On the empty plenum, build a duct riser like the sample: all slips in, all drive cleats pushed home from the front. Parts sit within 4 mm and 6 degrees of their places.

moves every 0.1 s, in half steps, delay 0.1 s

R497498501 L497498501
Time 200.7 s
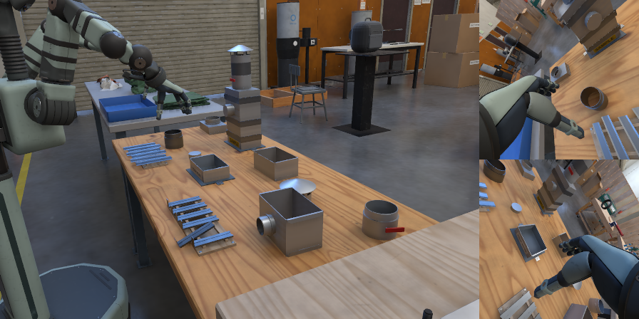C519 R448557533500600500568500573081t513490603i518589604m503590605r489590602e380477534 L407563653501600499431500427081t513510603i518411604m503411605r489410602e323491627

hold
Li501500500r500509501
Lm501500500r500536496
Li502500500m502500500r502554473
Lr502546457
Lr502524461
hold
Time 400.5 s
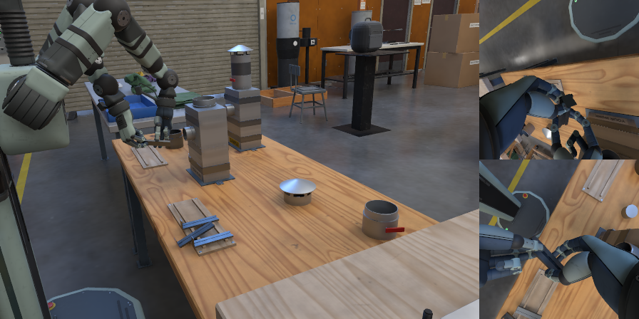C519 R434579533494566425482573565024t513521604i520558605m505557606r492536547e422483503 L424578529552566553501437578000t513468605i519455605m506456606r492466549e381476561

R500484514t500495500i500504500m500504500 L499498490497498498500t501489496i500504499m498509495r500499499
R499470528t500496500m500504499 L502492482493496496500
R502446527i500502500r500499501 L508460491487494494500
R503420518503498499500t500499500r500499504 L515428507480490490500
R504402505504498500500m500501500 L518428516473486487500
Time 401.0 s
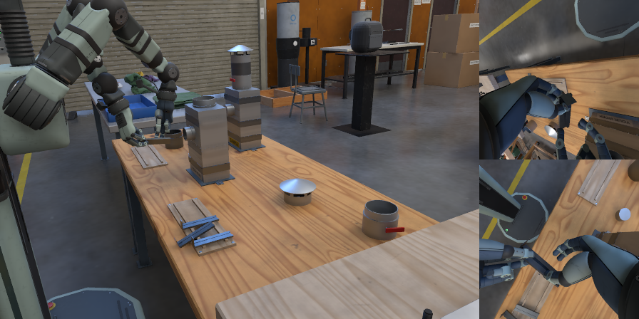C519 R434572538494566425482573565032t512517604i520561605m505561605r492536547e419482504 L425575527552568551497441581000t513468605i520454605m504456606r492464547e380475563

R506398487506498502500r500499504 L518452516471486486500
R520404465512496500500r500499504 L524488515471484486500e506514561
R533418441521494501500r500499504 L526522514471484486500
R546444420527492503500i500501500r500499504 L527548513471484486500
R552472407531488503500 L526566512471486486500
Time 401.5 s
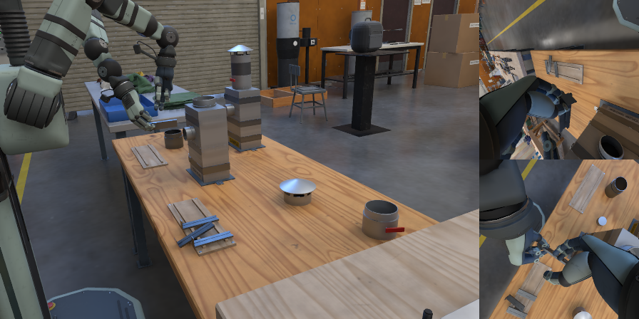C519 R439547532497574432479566572032t512517604i520561605m506562605r492534553e412470489 L431566531555573540478467592000t513468605i520454605m504457606r492464547e377475580

R553490403534488503500e523498379 L523572512469486485500t499489496r500499499
R551504405535488501500 L522574514469486485500
R550522411534490503500 L522572514471486486500
R547542416531490503500 L524566515474486486500
R539562428526490500500 L529548518480490490500
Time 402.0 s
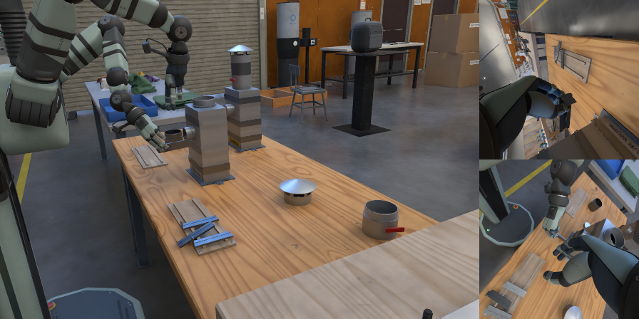C519 R455546507500591460469539587033t512517604i520562605m506562605r492534556e416470457 L439586535560576527462497592000t513468605i520455605m504457605r492463546e391495593

R531580441522492500500 L530530519490494494500
R523590453518494502500 L520514513
R521596456516496501500 L508504505
R520596461514496500500
R520596461514494500500
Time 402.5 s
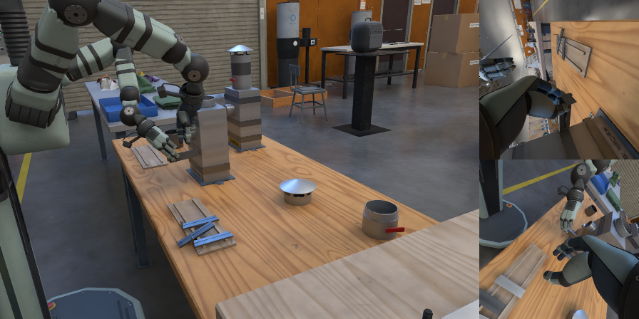C519 R464569492501598480463519591033t512517604i520562605m506562605r492534556e426482442 L445594539562575524457508590000t513468605i520455605m504457605r492463546e394508601

R519596462514494500500
R519598462514496500500
R521596464514496500500e539576480
R518588464514496500500
R514570471512496500500
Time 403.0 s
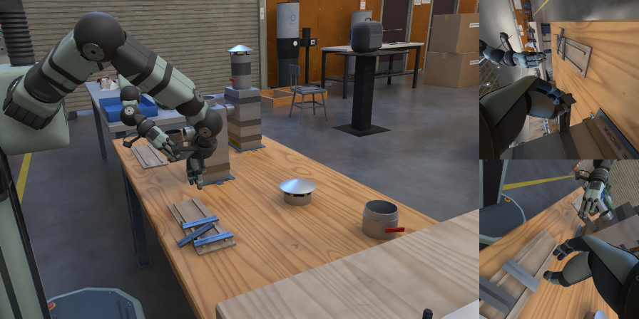C519 R470597481501600493458506591033t512517604i520562605m506562605r492534556e437499437 L446594539562575524457508590000t513468605i520455605m504457605r492463546e394508601

R508550479507496500500
R504526490506498499500 Lt498489496i499505498
R499510497
hold
hold
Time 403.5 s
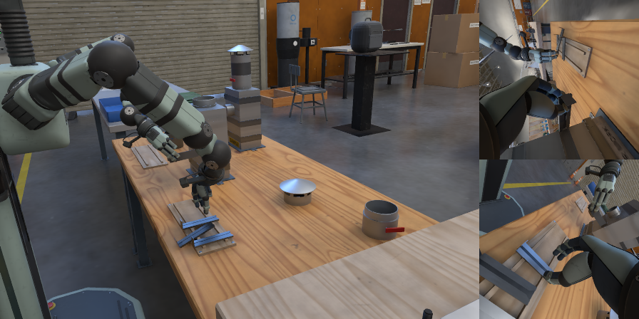C519 R473609477500600501456499590033t512517604i520562605m506562605r492534556e441510435 L446594539562575524457508590000t512468605i520455605m504457605r492463546e394508601

hold
hold
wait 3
L499496502507506504500
L503496502513510509500
L505496503513510509500
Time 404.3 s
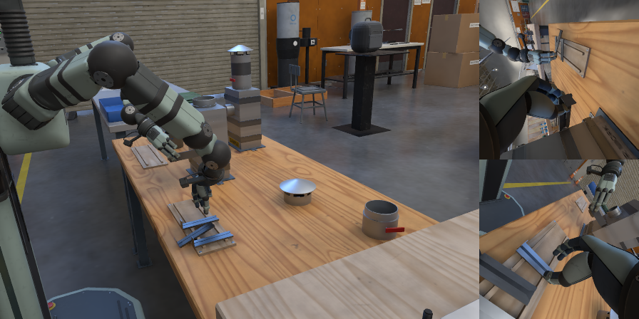C519 R473609477501600501456500590033t512517604i520562605m506562605r492534556e441510435 L446594539561575524459504591000t512468605i520455605m504457605r492463546e394507600

L505496503510508506500
L504498505
L504498505e500510507
Le501508506
hold
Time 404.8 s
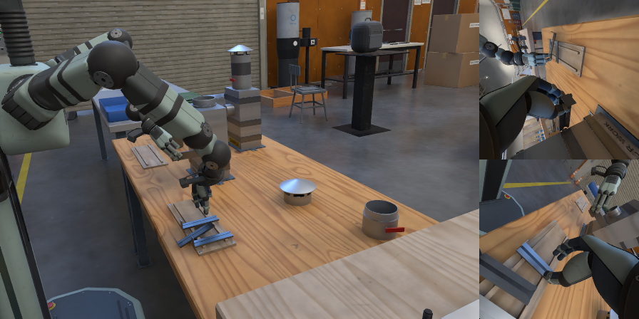C519 R473609476501600501456500590033t512517604i520562605m506562605r492534556e441510435 L448594539559576526464497593000t512468605i520455605m504457605r492463546e393504598

hold
R497498501
hold
L500500500501500498500
L502500501504500498500
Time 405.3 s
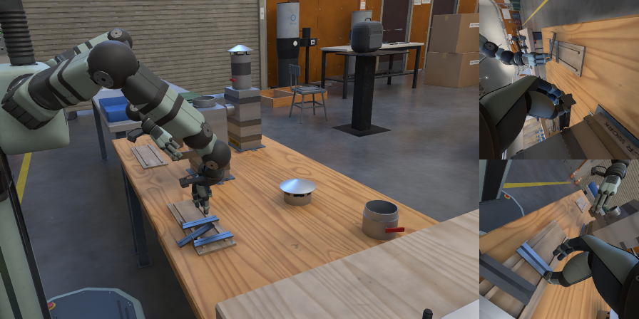C519 R473609477501600501456500590033t512517604i520562605m506562605r492534556e441510435 L448594539559576526464497593000t512468605i520455605m504457605r492463546e393504598

L503500502
L503498502
L502498504
L502498504500498500500
L502498504502498501500
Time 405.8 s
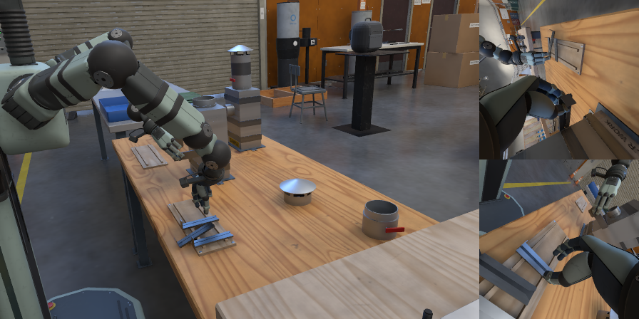C519 R473609477501600501456500590033t512517604i520562605m506562605r492534556e441510435 L449594540560575527463495593000t512468605i520455605m504457605r492463546e394504598

L503498502502498501500
L505498503
L506498506
L507498507
L506500506
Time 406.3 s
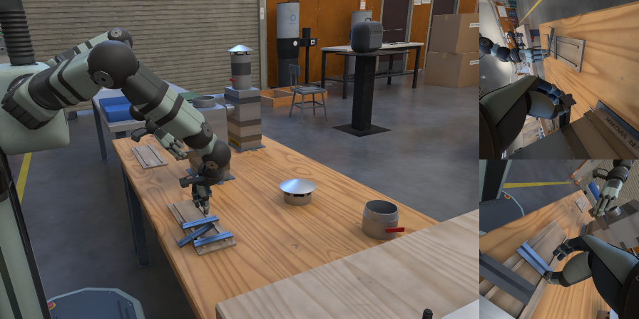C519 R473609477501600501456500590033t512517604i520562605m506562605r492534556e441510435 L451594541559576529462494592000t512468605i520455605m504457605r492463546e394503597

L502500504498502499500
hold
L499498502
hold
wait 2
R497510501 L508498505
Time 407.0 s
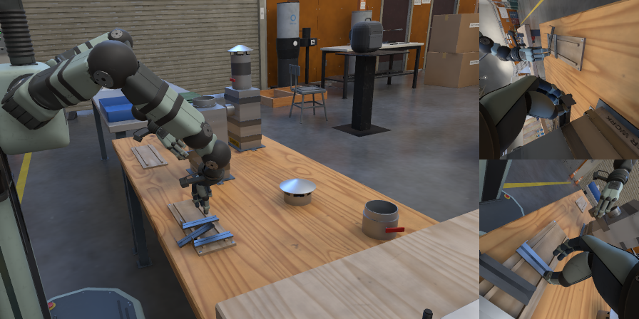C519 R473609477501600501456500590033t512517604i520562605m506562605r492534556e441510435 L452594542559576528463495593000t512468605i520455605m504457605r492463546e394504598

R497524501 L519498512498500499500
R497534501 L528498516
R498536503 L531498518
R499528502 L528498516498500499500
R497518501t500502500i500498500m500499500 L523496512t499492497i499503499m500506497
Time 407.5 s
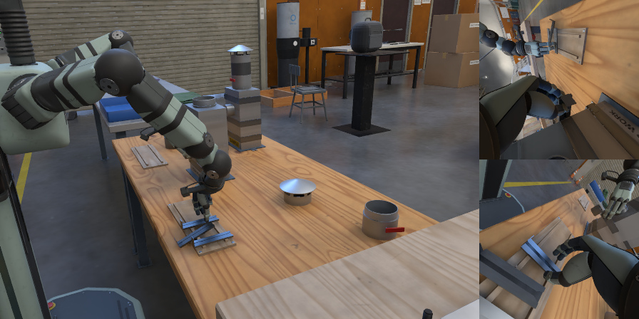C519 R473616477500600501456500590033t512517604i520562605m506562605r492534556e443514437 L458594545560576527463496593000t512468605i520455605m504457605r492463546e394505599

R497510501t500505500i500495500m500496500 Lt500497499i500501500m500502499
R497502501 Lt500501500i500499500m500499500
Rt500505500i500495500m500496500
Rt500504500i500495500m500496500 Lt500501500i500499500m500499500
Rt500499500i500499500m500496500 Li500499500m500499500
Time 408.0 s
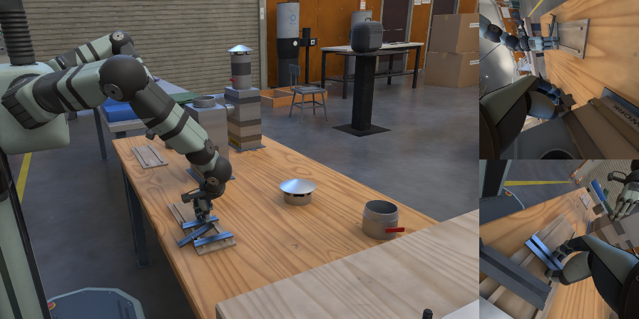C519 R473619477501600501456500590025t512521604i520558605m505558605r492534556e444516437 L462594546560576527463496593003t512470605i520454605m504455606r492463546e394506599

Rt500501500i499499500m500501500 L497496501t500503500i500497500m500497500
Rt501509498i499496499m500498499r500500499 L497486501t500506500i500493500m500492500r500501502
Rt502517495i499493498m499495498r500500497 L496476500i500493500r500502505e492490505
Rt502521493i499490497m499491497 L489470498t500503499i500495500r500502506
Rt502519494 L481470493m501497499r500502506
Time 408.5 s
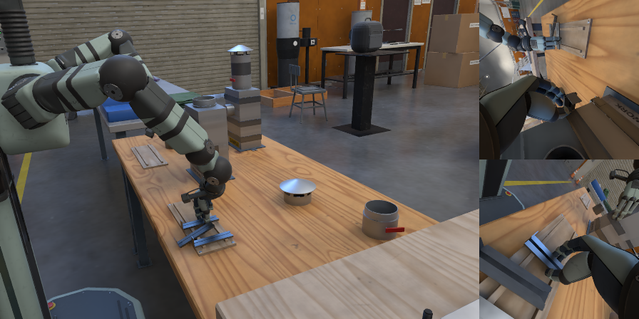C519 R473619477501600501457500590022t513522604i520556605m505557605r492534555e444516437 L462591546560575527463496593013t512475605i520448605m504449606r492465548e393504600

Ri498489497m500491497r500500498 L460484477r500501504
Rr500500498 L446504466r500500503
Rr500500498 L458522473
L479534489r500500501
Ri499489497r500500498 L493530500
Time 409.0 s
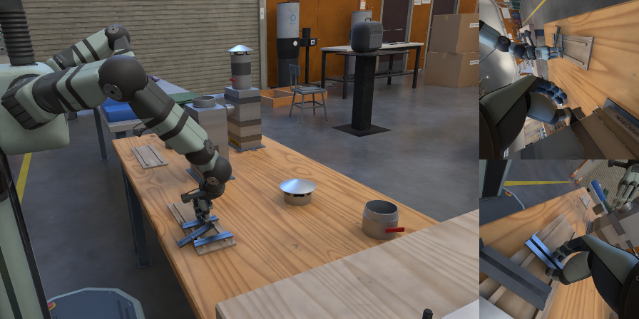C519 R473619477501600501457500590021t513523604i519556605m505556605r492534551e444516437 L452590540560575527463497593016t512475604i520446605m505446605r492466555e393501597

L504516505
L513504509
Rt501519494r500501498 L521500511
L530498517e501514510
L535498520
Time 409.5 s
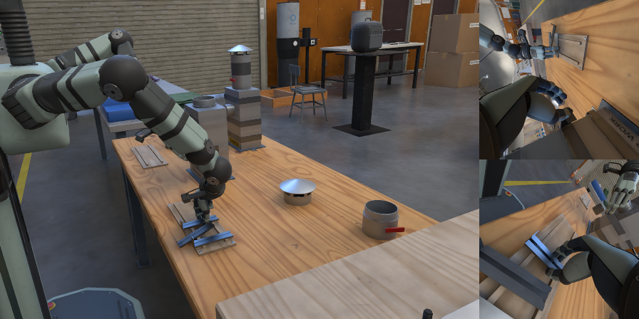C519 R473619477501600501457500590021t512523604i520556605m505556605r492534549e444516437 L455594541560575527463496593016t512475604i520446605m505446605r492466555e394505597

L531498518
Rr500501499 L526498514
L518498509500500500500
L510498506
L505498503
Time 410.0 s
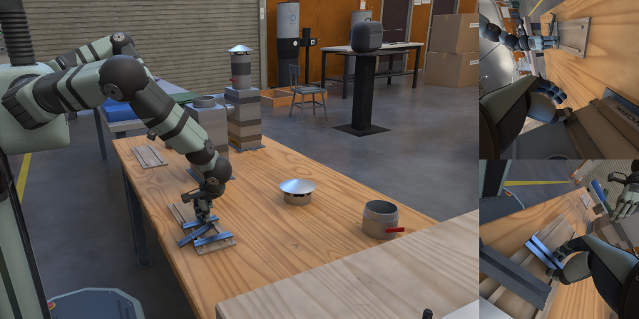C519 R473619477501600501457500590020t512523604i520556605m505556605r492536547e444516437 L463594545560576527463496593016t512475604i520446605m505446605r492466555e395507598

L501500503
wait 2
Lt500500501
hold
R497496501 L496496500t500501501i500499500m500499500
R497480501 L484490495
R496460502 L473482487498500499500
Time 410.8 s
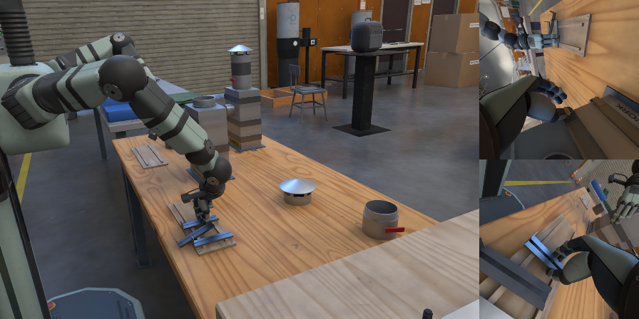C519 R473619477501600501457500590020t512523604i520556605m505556605r492536547e444516437 L464594546560576527463496593016t513475605i520446605m505446605r492466555e395507598

R494440513505502503500 L467470481489500498500
R490430527512504508500 L467462477479500496500
R488430545521506511500 L474458474471502493500
R487436558529506514500 L480458473467502493500
R486442562532508516500 L480460473467502493500
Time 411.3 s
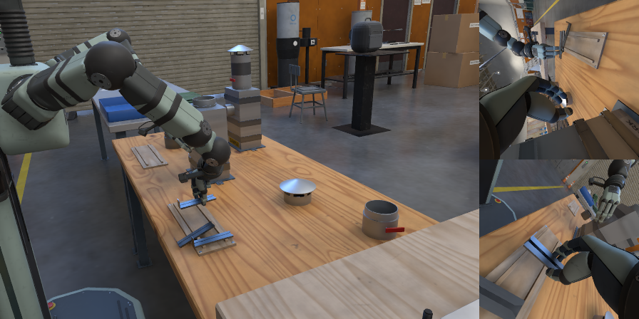C519 R472604483496599510459489591020t512523604i520556605m505556605r492536547e440510433 L457586540562577516463511592018t513476605i520445605m505445605r492466555e391504603

R486442562531508518500 L480460473467502493500e484530540
R483442563531508518500 L478458474467502493500
R482442565532508516500 L478458474467502493500
R483442563531508515500t503519494 L477458473467504493500
R483442563531508515500 L478460474467504493500
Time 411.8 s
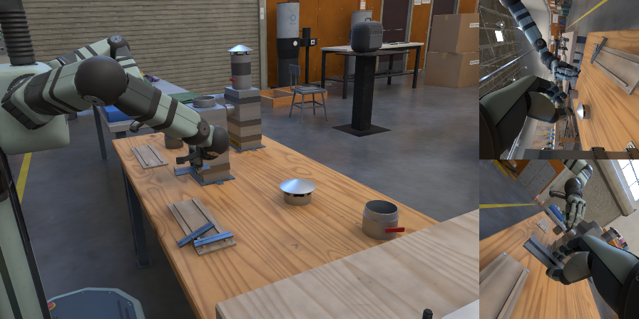C519 R468589499483591537469460586020t511523604i520556605m505556605r492536547e437517426 L453576533567574493466538586018t513476605i520445605m505445605r492466555e386511613

R485444561532508516500 L478462474468502491500
R486448560531508515500 L482464476469500492500
R487460546524506511500 L486470481475502494500
R488470533516504508500 L489478488483502496500
R493482519510502506500 L491488492489500498500
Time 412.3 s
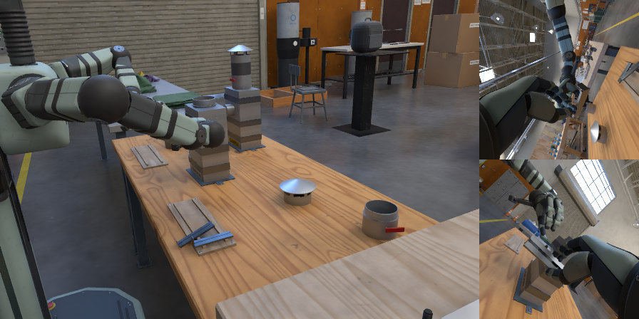C519 R464573518475573564483432571020t512523604i520556605m505556605r492536547e438525425 L448564524571563470471565570018t513476605i520445605m505445605r492466555e385520617

R495492508 L493494496
hold
R496498502
hold
hold
L505512496497498493500
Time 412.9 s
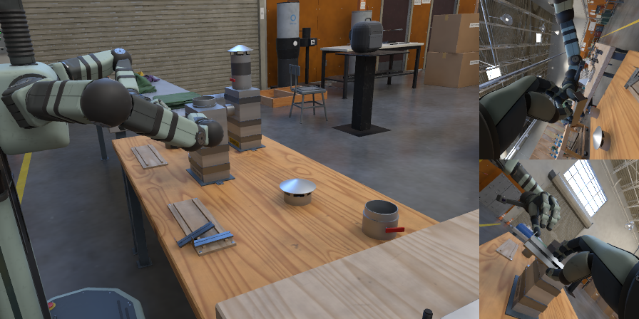C519 R464570520473569567486428568020t512523604i520556605m505556605r492536547e439526425 L447563523572561467472569567018t513476605i520445605m505445605r492466555e385521617

L515524491496496488500
L526528486
L531526484
L524518489
L513510494t500497499i500501500m500501500
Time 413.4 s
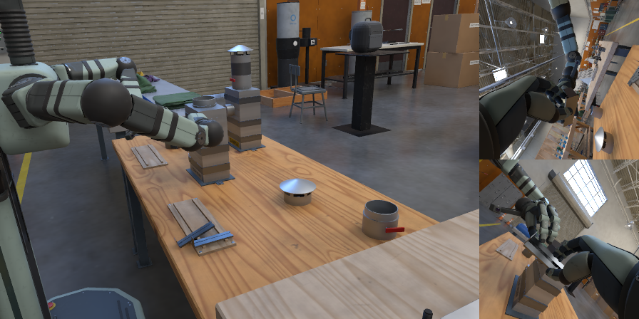C519 R464570520473569567486428568020t512523604i520556605m505556605r492536547e439526425 L453569520575557468474571565018t513476605i520445605m505445605r492466555e390530613

L507504497t500493499i500504500m500504500
L500502500
Lt500496500i500504500m500504500
L497500501t500497500i500505500m500504500
Lt500497500m500504500
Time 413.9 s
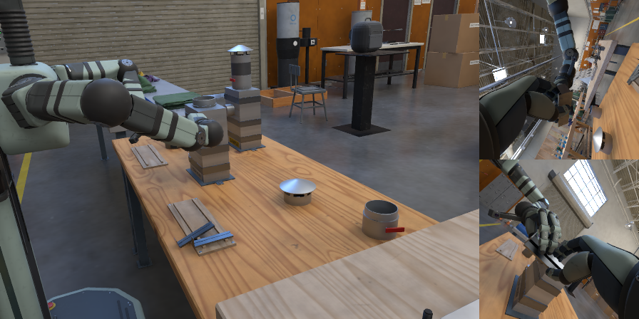C519 R463570520473569567486428568020t512523604i520556605m505556605r492536547e439526425 L455570519575557467474571565008t513470604i520449605m505449605r492466555e392531611

Lt500496500i500505500m500504500
R497498501 Lt499498500i500505500m500505500
Lt499502500i500501500m500505500
Lt500498500i499502500m500501500
Lt501493498i499502499m500501499
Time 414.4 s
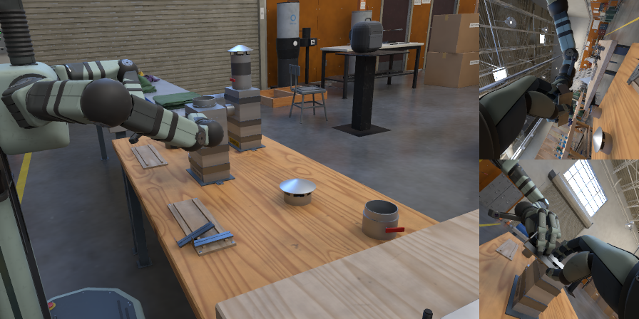C519 R464570520473569567486428568020t512523604i520555605m505556605r492536547e439526425 L455570519575557467474571565003t513469605i521454606m506454606r492466555e392531611

Rt503514496i499492498m499493498 Lt501487496i499505498m499502498r500500498
Rt501505499i500497499m500498499 Lt501486495i499506497m499504497
R498496499t500499500i500501500m500501500 Lt501488495r500500497
Lt501488496i498507498m500505498
Ri500501500m500501500 Li498507498r500500498
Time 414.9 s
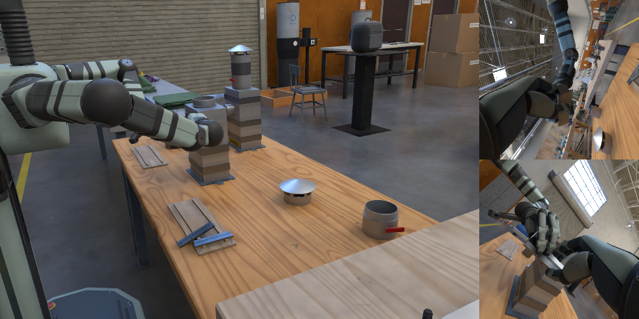C519 R464570520473569567486428568022t512522604i520556605m505557605r492536547e439526425 L455570519575557467474571565000t513467604i520454605m505454605r492466553e392531611

Rt500499500i500501500m500501500 L497498501r500500498
R497496498i500501500m500502500 L496500502
R501484487t500496500i500504500m500504500 L491510513502498501500r500500498
R508476472499500497500e481500481 L486524522505496503500
R510486452494500491500m500502500r500499504 L482528521513494509500r500500498
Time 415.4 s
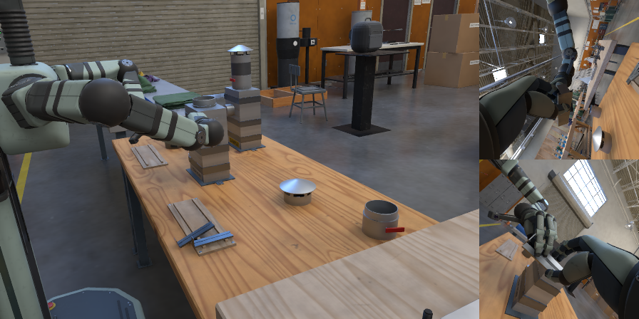C519 R464570519473569567486428568026t512520604i520558606m505559605r492536547e438526424 L455571520575557468474571565000t513467605i520455606m505454605r492466551e391532612

R510508435486498484500 L479528518522492514500
R509532427480498475500t501500500r500500505 L478530519529488518500e498460496
R507550426477498473500r500499505 L472534522529490521500r500499499
R504556427475496472500 L451534533523500520500
R504558427473496471500r500499503 L430534546516510520500
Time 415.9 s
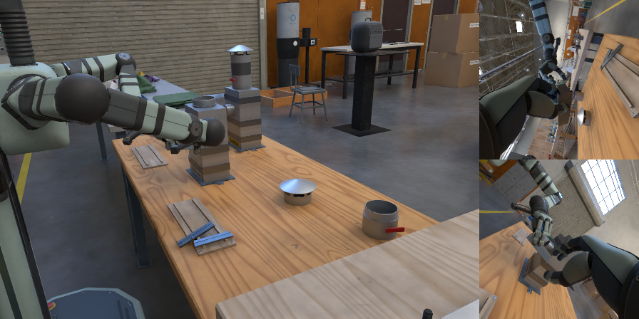C519 R468575501485581557474442577032t512517604i520561606m505562605r492535552e431522417 L449581526568572487459552575000t513467605i520455606m505454605r492466549e390524613

R504558427473498471500 L421528561509516515500
R504558427473498471500 L421518571505518510500r500499499e423494565
R505560425473496471500 L438514582513512506500e417488559
R505560425473496471500 L459516590523502501500
R506560428475498472500 L476514594530494498500
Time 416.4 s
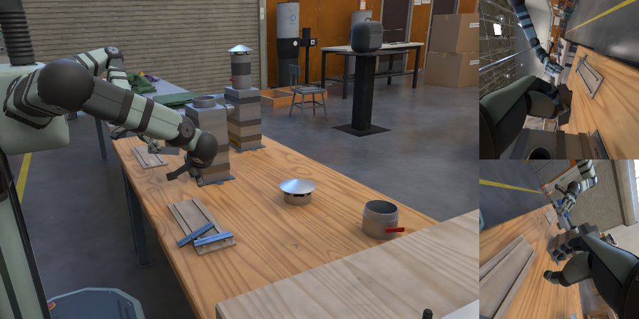C519 R471592480508593535460471587032t513517604i520561606m505562605r492534555e426516414 L430588544557581489463537585000t513467605i520455606m505454605r492465547e373519626

R505556432477498473500 L487512594535490497500
R502544444481498478500 L491514592535488497500
R501530461485498483500 L496514585531488496500
R500516478 L507512566521492497500
R498506492495500497500 L520510543513496499500
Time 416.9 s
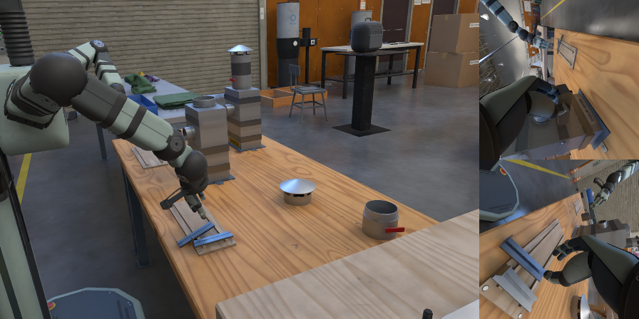C519 R473605464527594519455495589032t513517604i520561606m505562605r492534555e425513414 L426592567559579516457513589000t513467605i520455606m505454605r492464547e358513632

L518506521
L509502508
hold
hold
hold
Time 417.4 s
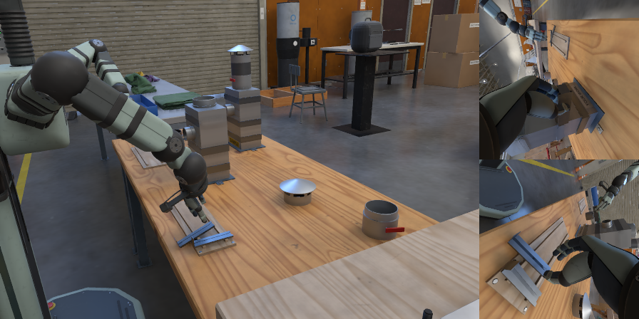C519 R473607462530594516454500589032t513517604i520561606m505562605r492534555e425513414 L430594576559577524455506589000t513467605i520455606m505454605r492464547e358513632

hold
L500500500501500498500
L503500502500502496500
L505500503500504493500
L507500504502504494500
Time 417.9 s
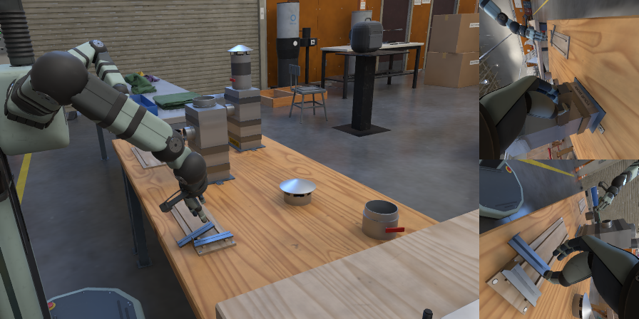C519 R473607462530594516454500589032t513517604i520561606m505562605r492534555e425513414 L431594576561576524456507590000t513467605i520455606m505454605r492464547e358513632

L507500504
L507500504
L505498503
L503498502
L503498502
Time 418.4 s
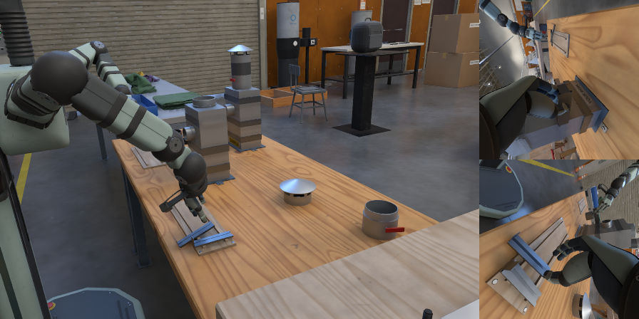C519 R473607462530594516454500589032t513517604i520561606m505562605r492534555e425513414 L433594577562575523457507590000t513467605i520455606m505454605r492464547e358514632

L503500502
L502498504498500499500
L502498504497502498500
L502500504
L505500503
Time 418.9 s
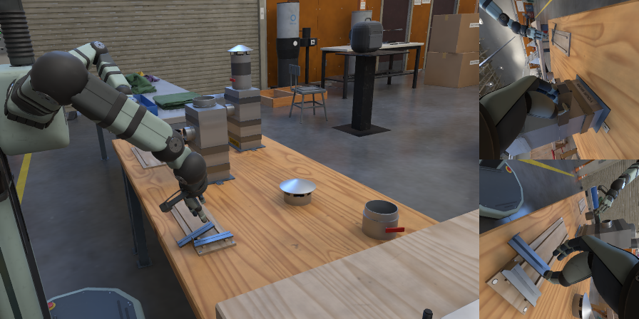C519 R473607462530594516454500589032t513517604i520561606m505562605r492534555e425513414 L434594577563574522458509590000t513467605i520455606m505454605r492464547e358514632

L507498504
L507498504
L507498504
L505498503
L501500503502500501500t502488496m499506497
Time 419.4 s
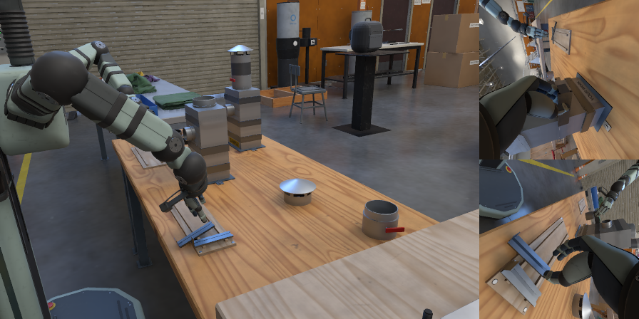C519 R473607462530594516454500589032t513517604i520561606m505562605r492534555e425513414 L437594578563574522458509590000t513467605i520455606m505454605r492464547e359514632

hold
hold
R501510503 L506498506
R504522505 L515498510
R507532507 L522500514502502501500
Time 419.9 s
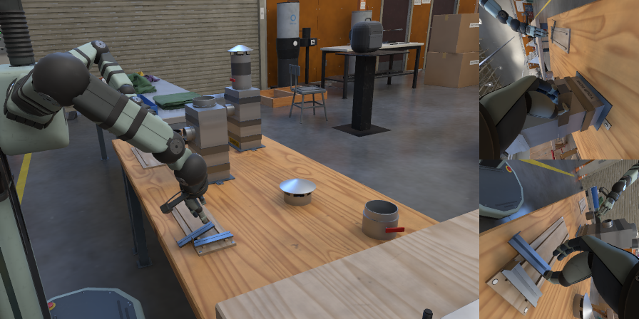C519 R474609462530594515454500589032t513517604i520561606m505562605r492534555e426513414 L438594579563575522458508590000t513467605i520455606m505454605r492464547e360514631

R509536508 L526500514
R506528506 L525498513
R502516504t500502500i500497500m500499500 L517498511t502491497i499505498m500504498
R501508503499500497500t500505500i500494500m500495500 L506496506t501497499i500502499m500501499
Lt500501500i500499500m500499500
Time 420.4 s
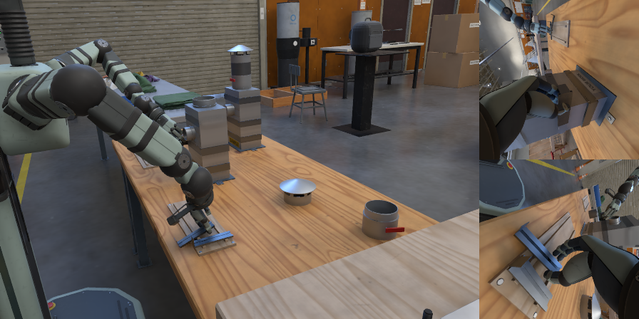C519 R476616463530594515454500589030t513518604i520560606m505561605r492534555e430518417 L444594583562575522459507591001t513467605i520454606m505454605r492464547e363513630

Rt500504500i500494500m500495500
Rt500499500i500498500m500495500 Lt500501500i499499500m500499500
Rm500495500 Lt500501500i500499500m500499500
Rt500508498i499495498m500498499 L497496501t500503500i500497500m500497500
Rt501517496i499492498m500496498r500500498 L497486501t500506500i500493500m500494500r500501502e493498503
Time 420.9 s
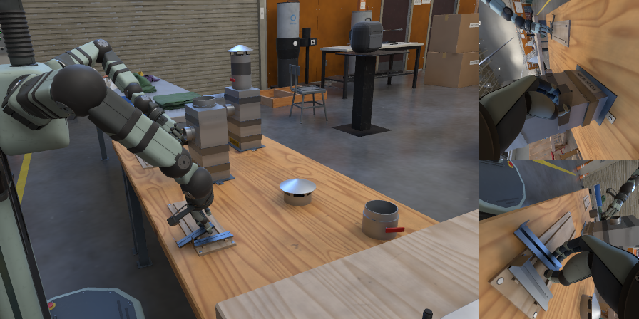C519 R476617463530594515454500589024t513519605i520556606m505555606r492534555e431519417 L444594583563575522459507591005t513470605i520452606m505452605r492464547e363513630

Rt502523493i499490497m499494497 L496476500r500501504
Rt502521494r500500497 L489472498r500502505
Ri498488497m499491497 L483472494i500499500r500501505
Ri498488496r500500498 L467486488m501500500r500501504
Rr500500498 L452502486r500500503
